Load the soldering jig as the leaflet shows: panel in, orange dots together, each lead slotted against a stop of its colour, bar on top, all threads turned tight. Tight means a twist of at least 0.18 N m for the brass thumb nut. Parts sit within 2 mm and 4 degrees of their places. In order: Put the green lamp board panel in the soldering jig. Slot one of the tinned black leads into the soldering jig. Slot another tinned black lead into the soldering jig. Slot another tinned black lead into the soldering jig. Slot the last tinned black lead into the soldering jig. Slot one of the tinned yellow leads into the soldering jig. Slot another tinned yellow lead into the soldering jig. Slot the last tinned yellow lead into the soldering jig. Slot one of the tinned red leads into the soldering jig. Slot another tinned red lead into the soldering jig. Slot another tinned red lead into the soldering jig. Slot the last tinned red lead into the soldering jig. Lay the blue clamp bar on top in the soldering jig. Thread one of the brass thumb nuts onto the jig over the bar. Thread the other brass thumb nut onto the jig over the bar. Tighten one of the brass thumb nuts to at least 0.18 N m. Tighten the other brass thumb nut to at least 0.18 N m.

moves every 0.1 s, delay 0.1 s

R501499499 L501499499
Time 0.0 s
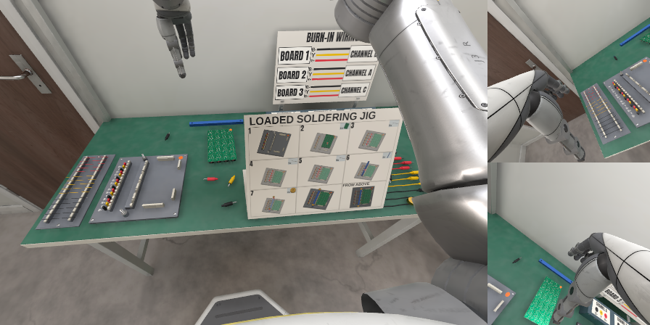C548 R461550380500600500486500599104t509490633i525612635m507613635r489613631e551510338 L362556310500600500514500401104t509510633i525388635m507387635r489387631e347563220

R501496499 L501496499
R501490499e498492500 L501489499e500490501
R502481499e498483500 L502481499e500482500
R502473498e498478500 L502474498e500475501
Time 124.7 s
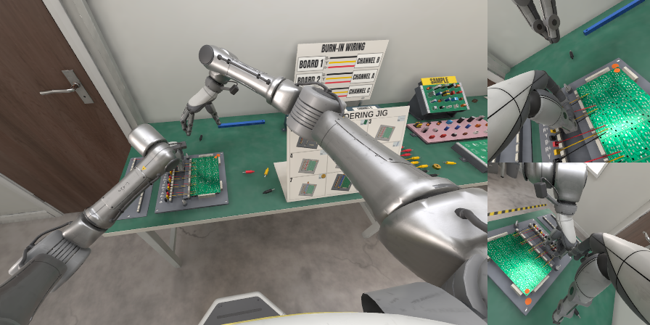C549 R464614396500600499408500460104t509490633i525612635m507613635r489613631e543564343 L441644372516598489520486403000t519454621i520444623m507451567r489453560e394619281

L500505498t503475486
L499502499500499500500t503477487i505523483m500500501
Lt501486493i503514490m500500503r500502504
Lt499499499i500501498m500503507r500501505
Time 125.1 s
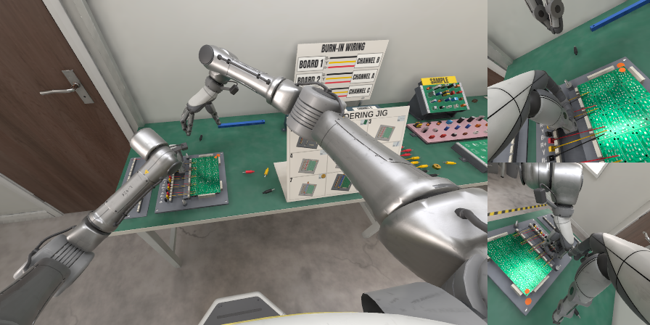C549 R464614396500600499408500460104t509490633i525612635m507613635r489613631e543564343 L441647372518598490526486405000t519454621i520444623m507451568r489453560e395621279

Lt499506501i499494501m500501510r500503508
Lr500502507
Lm500499505r500501505
L501499499
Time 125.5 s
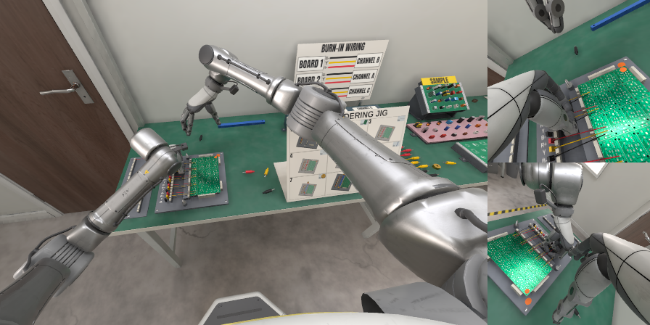C549 R464614396500600499408500460104t509490633i525612635m507613635r489613631e543564343 L441647372518598490526486405000t518458622i519439624m507453577r489456569e395621279

Lm500500502r500500501
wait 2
L498491500
L493483501502500501500
L478485506505501501500e484490499
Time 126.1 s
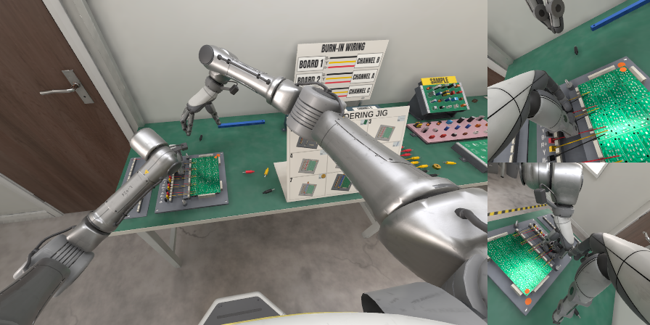C549 R464614396500600499408500460104t509490633i525612635m506613635r489613631e543564343 L440646372518598490526486405000t518460622i519438624m507453580r489457571e395621279

L462493511507502502500
L451499514508503502500
L448499515509503503500
L448499515510503503500
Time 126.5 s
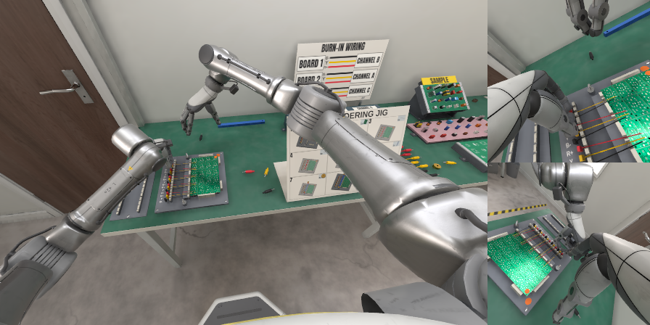C549 R464614396500600499408500460104t509490633i525612635m507613635r489613631e543564343 L427642377516599498524495403000t518460622i519438624m507453580r489457571e387617276

L449499515510502503500
L450499514510502503500
L453500513509502503500
L461503511508502502500
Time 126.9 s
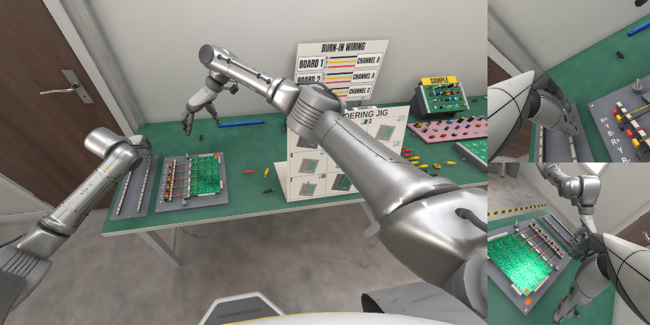C549 R464614396500600499408500460104t509490633i525612635m507613635r489613631e543564343 L403642384511599512520510402000t518460622i519438624m507453580r489457571e378613269

L472506508506502502500
L485510504504501501500
L493513501
L499515500
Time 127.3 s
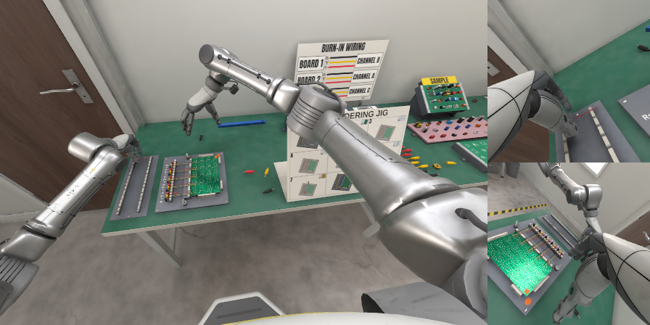C549 R464614396500600499408500460104t509490633i525612635m507613635r489613631e543564343 L393645388510598518517516403000t518460622i519438624m507453580r489457571e377612267

L501514499
L501508499
hold
hold
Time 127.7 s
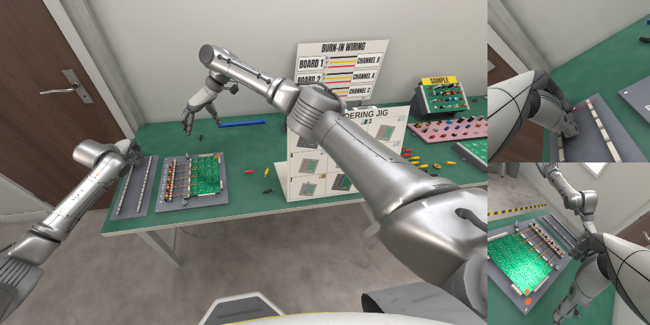C549 R464614396500600499408500460104t509490633i525612635m507613635r489613631e543564343 L392651388510598519517517403000t518460622i519438624m507453580r489457571e378615266

Lt500499500i500502500
Lt501496500i501506500
hold
Lt501495500i501505499
Lt501495498i501505497
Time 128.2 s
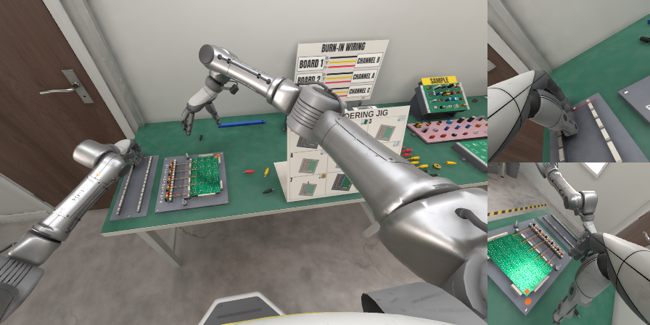C549 R464614396500600499408500460104t509490633i525612635m506613635r489613631e543564343 L392650388510598519517517403000t518457622i520442625m507453580r489457571e378615267

Lt502486493i503515490m500500497r500500497
Lt503477488i505523484
Lt502477488m500500496r500500497
Lt502482491i504517488m500500497r500500497
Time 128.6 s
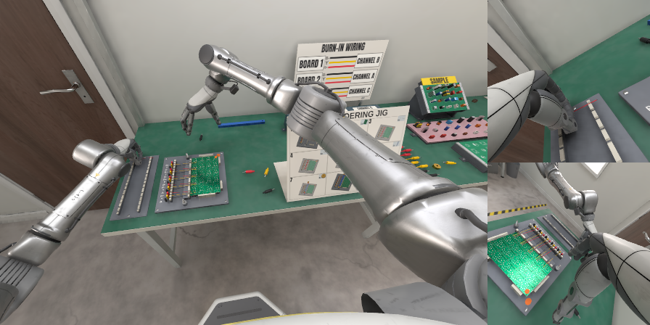C549 R464614396500600499408500460104t509490633i525612635m506613635r489613631e543564344 L392650388510598519517517403000t519454621i520446622m507453577r489457568e378615267

L501500499t501485493i503514491m500500497r500500497
L502491499t501488496i502511494m500500497r500500497
L506482499t500492497i501508496m500500497r500499498
L521479498497501500500t500496499i500504498m500500499e499491512
L537484495493502500500t500498499i500503499m500500501r500499501
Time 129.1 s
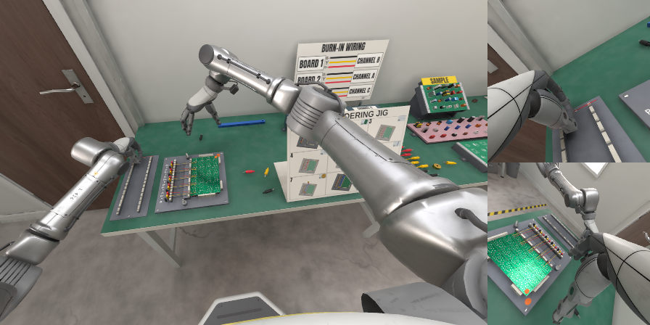C549 R464614396500600499408500460104t509490633i525612635m506613635r489613631e543564343 L393646388510598519517517403000t519454621i520445623m507453572r489456564e377613268

L549490493490502500500t500497499m500500503r500500502
L554495493490502499500t500497499r500500503
L556498493490502499500t500497499m500500502
L555499493490502499500t500497499
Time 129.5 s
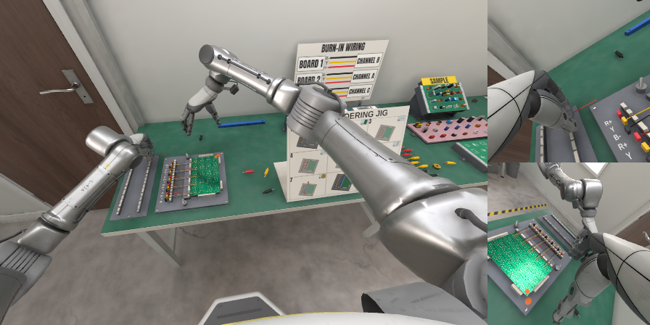C549 R464614396500600499408500460104t509490633i525612635m506613635r489613631e543564343 L410643385511599508515506401000t519454622i520445623m507453575r489456566e381613274

L554498493490503500500i501504498
L550498494491503500500
L540498495492502499500m500500501
L527498496494501499500
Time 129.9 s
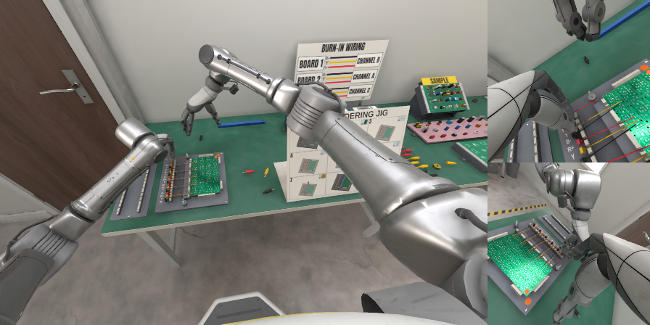C549 R464614396500600499408500460104t509490633i525612635m507613635r489613631e543564343 L432643382511599494512493401000t519454622i520445623m507453575r489455567e390614283

L514499497
hold
L501499499
hold
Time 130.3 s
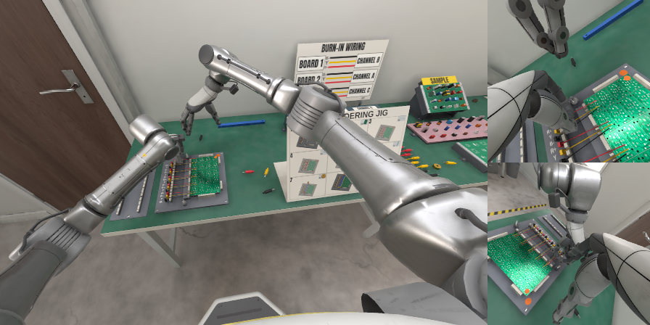C549 R464614396500600499408500460104t509490633i525612635m507613635r489613631e543564343 L439643381512599488511487401000t519454622i520445623m507453576r489455567e394614287

hold
L500504500500500501500
L500509500
L500510500501500501500
L500507500
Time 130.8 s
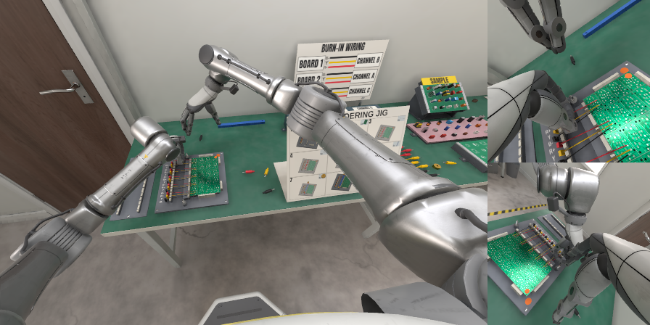C549 R464614396500600499408500460104t509490633i525612635m506613635r489613631e543564343 L438645381511599488511487401000t519454622i520445623m507453576r489455567e394614287

L500504499
L499502499i500503499
Lt500499500i500501500
Lt500501500i500499500
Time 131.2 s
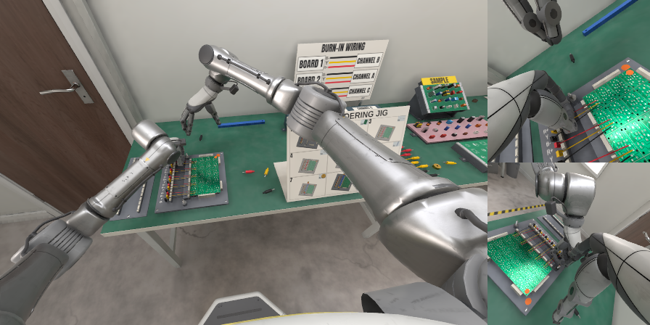C549 R464614396500600499408500460104t509490633i525612635m507613635r489613631e543564343 L438647382511599489511488401000t519454622i520445623m507453576r489455567e394615286

hold
Lt500502500i500498500
hold
Lt500503500i500497500
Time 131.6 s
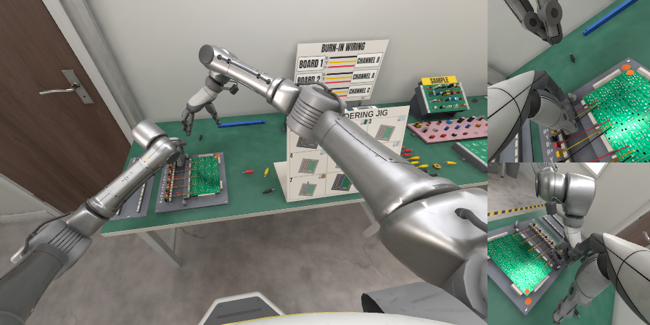C549 R464614396500600499408500460104t509490633i525612635m507613635r489613631e543564343 L438647382511599489511488401000t519456622i520443623m507453576r489455567e394615286

Lt499503500i499496500m500500501r500500502
Li499496500m500500502r500501503
Lt499502500m500500502
Lm499500502r500501502
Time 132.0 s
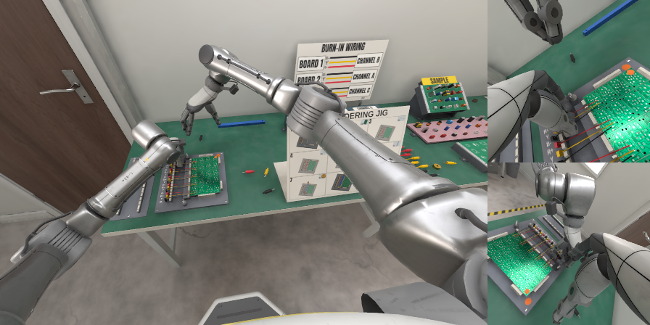C549 R464614396500600499408500460104t509490633i525612635m507613635r489613631e543564343 L438647382511599489511488401000t518459622i519439623m507453578r489456570e394615286

Lm499500502
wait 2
R512499500 L501490499
R524499501 L501479500e497489509
R540499504 L501468507500498501500
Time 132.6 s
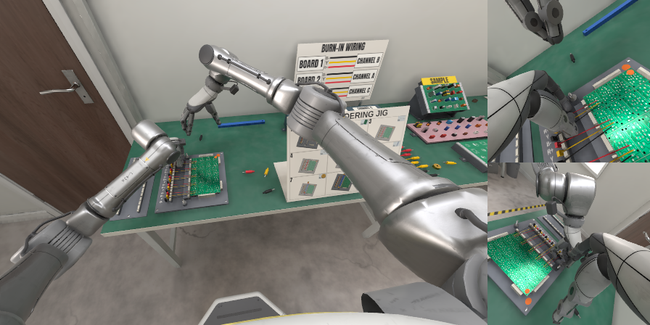C549 R465614396500600499408500460104t509490633i525612635m507613635r489613631e544564343 L438646382511599489511488401000t518460622i519438624m506453580r489457571e394615286

R550498505 L502465516501496502500
R555499507 L502475531503491504500
R552499506 L501488543504487506500
R542499505 L500496547504485507500
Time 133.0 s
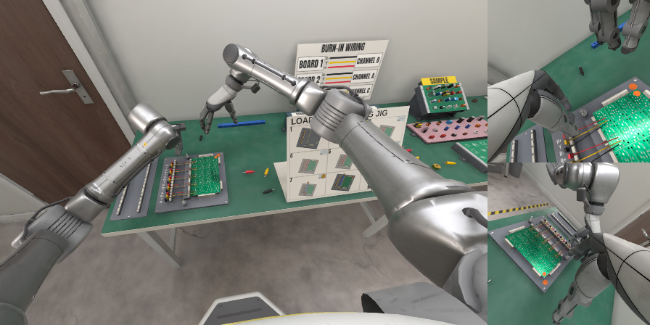C549 R486614399500600500408500461104t509490633i525612635m507613635r489613631e563567344 L438634391508599493520491402000t518460622i519438624m506453580r489457571e399607297

R530499503e515497500 L500498544505486507500
R515499500 L500499534505489505500
L500499524504493504500
L499499512502496502500
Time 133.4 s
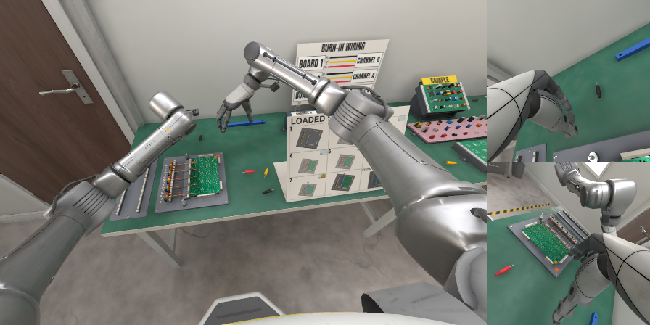C549 R496614400500600499408499461104t509490633i525612635m507613635r489613631e569566343 L437634406502600498536497407000t518460622i519438624m506453580r489457571e407603305

hold
hold
hold
hold
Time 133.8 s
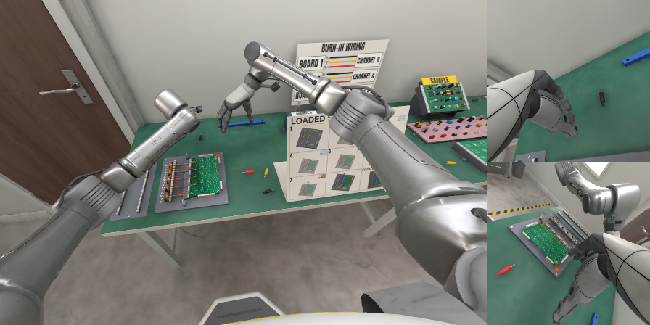C549 R496614400500600499408500460104t509490633i525612635m507613635r489613631e569566343 L437634410500600499539499408000t518460622i519438624m506453580r489457571e410601307

hold
R499498499
L499499499
hold
hold
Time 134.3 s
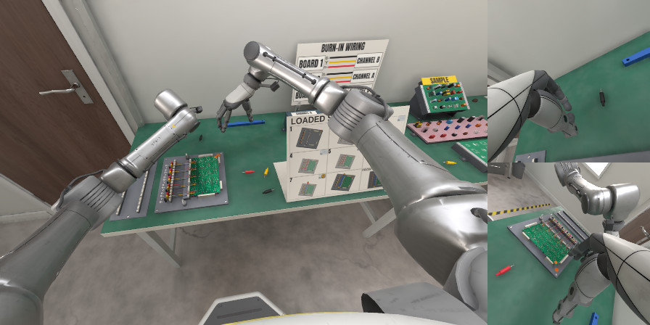C549 R496614400500600499408500460104t509490633i525612635m507613635r489613631e569566343 L437634410500600499539499408000t518460622i519438624m506453580r489457571e410602307

hold
Lt500501501i499498502m500500501
Lt498509507i499487509m500499512r500501505
Lt494527513i498470513m499490534r499498528
Lt493539510i502459508m497459549r498477552
Lt493539503i506466501m500437539r497438551
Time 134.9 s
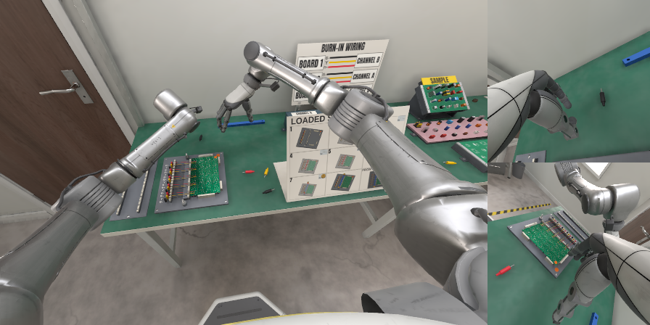C549 R496614400500600499408500460104t509490633i525612635m507613635r489613631e569566343 L437634410500600499539499408017t515471630i518422634m506453596r489459581e410602307

Li506482498r500439529
Li505493499m502473503r502457506
Lm501491500r502482499
Li501499500
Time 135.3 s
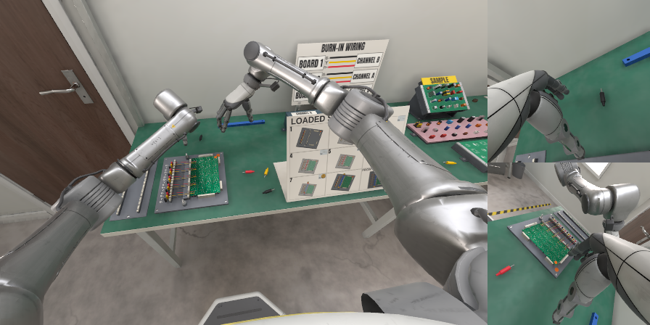C549 R496614400500600499408500460104t509490633i525612635m506613635r489613631e569566343 L437634410500600499539499408103t509509633i524388635m506391635r488395632e410602307

Lt500501500r500497499 B501499495
B505496482
B510492464
B515489448
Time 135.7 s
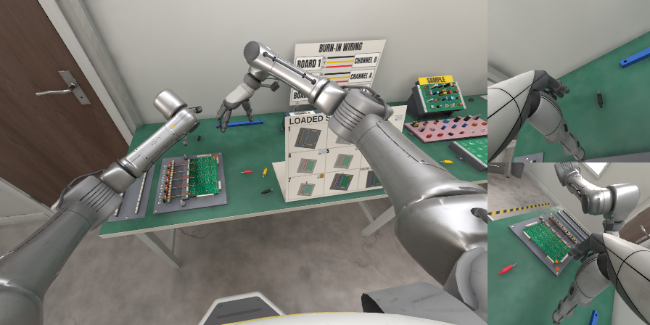C548 R496613400500600499408500460104t509490633i525612635m507613635r489613631e570566344 L437634410501600500539499408104t509510633i525387635m506387635r489387631e411602308

B517487438
B517486436
B515487442
B512491456
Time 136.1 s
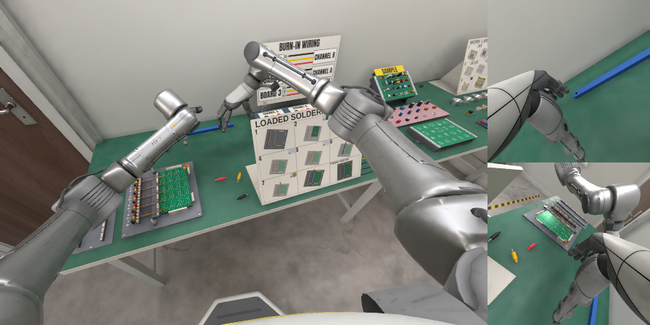C549 R496614400500600499408500461104t509490633i525612635m506613635r489613631e569566343 L437634410500600499539499408104t509510633i525387635m506387635r489387631e410601307

B507495473
hold
hold
hold
